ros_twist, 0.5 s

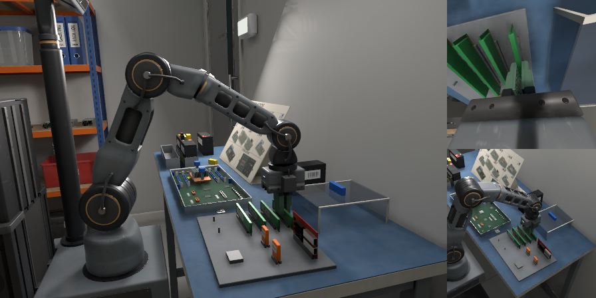R 478 -72 40, -1 -1 -100, 100 -3 -1, 6. Base. Camera 152 -783 362, 24 95 -21, 97 -25 -3

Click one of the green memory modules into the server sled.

twist: {linear: {x: -0.002, y: 0.015, z: 0.042}, angular: {x: 0.00, y: 0.00, z: 0.00}}
gripper: {position: 0.000}
cmd_vel: {linear: {x: 0.000, y: 0.000}, angular: {z: 0.000}}
